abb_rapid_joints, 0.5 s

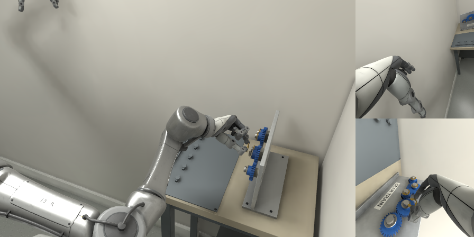R joints 51 56 -49 99 14 -61 2, 805 -368 161, 54 -66 -52, 78 63 1, 10, tips 17 33 123, 18 69 124, 7 48 69, -11 46 62. L joints 34 99 29 128 110 -106 52, 396 404 451, 0 0 -100, -100 0 0, 104, tips 9 10 133, 25 -112 135, 6 -113 135, -11 -113 131. Torso joints 680. Base. Camera 280 -862 758, 40 71 -58, 87 -49 0
T_ROB_R: MoveAbsJ [50.7,56.1,-49.2,98.5,13.6,-61.2,1.7], vmax, fine, tool0;
T_ROB_R: g_MoveTo 9.8;
T_ROB_R: Set_thumb [16.7,32.7,122.6];
T_ROB_R: Set_index [18.1,69.0,123.8];
T_ROB_R: Set_middle [6.9,48.3,69.3];
T_ROB_R: Set_ring [-10.8,45.7,62.1];
T_ROB_L: MoveAbsJ [34.4,98.9,28.5,127.6,109.9,-105.8,51.6], vmax, fine, tool0;
T_ROB_L: g_MoveTo 103.7;
T_ROB_L: Set_thumb [8.8,10.0,133.1];
T_ROB_L: Set_index [24.9,-112.4,134.9];
T_ROB_L: Set_middle [6.5,-112.6,135.3];
T_ROB_L: Set_ring [-11.4,-113.3,131.3];
Set_torso [680.1];
Set_base [0.0,0.0,0.0];

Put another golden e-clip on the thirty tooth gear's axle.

T_ROB_R: MoveAbsJ [52.4,56.8,-48.7,96.0,21.2,-60.2,-1.0], vmax, fine, tool0;
T_ROB_R: g_MoveTo 0.0;
T_ROB_R: Set_thumb [15.7,37.6,120.5];
T_ROB_R: Set_index [18.2,64.3,122.2];
T_ROB_R: Set_middle [6.9,48.3,69.2];
T_ROB_R: Set_ring [-10.8,45.8,62.2];
T_ROB_L: Set_thumb [8.8,9.9,133.1];
Set_base [0.0,-0.1,0.0];
